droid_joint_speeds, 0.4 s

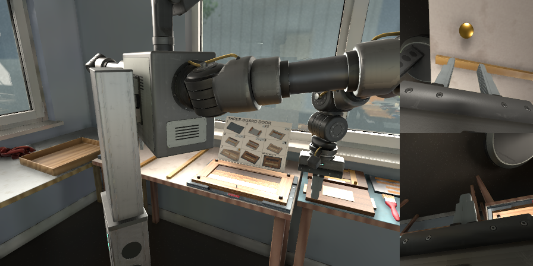R joints 110 53 -126 133 -67 -5 -51, 380 -345 212, 0 0 -100, -59 81 0, 0. L joints 73 118 -127 124 -40 -19 29, 69 564 90, 0 0 -100, 83 56 0, 45. Torso joints 818. Base. Camera -206 -734 593, 44 85 -30, 89 -46 0

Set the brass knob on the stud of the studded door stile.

[0.03, 0.01, 0.00, 0.01, -0.01, 0.02, 0.01, 1.00, 0.14, 0.08, -0.37, -0.41, 0.29, 0.21, -0.37, 0.59, -0.008, 0.000, 0.000, 0.000]
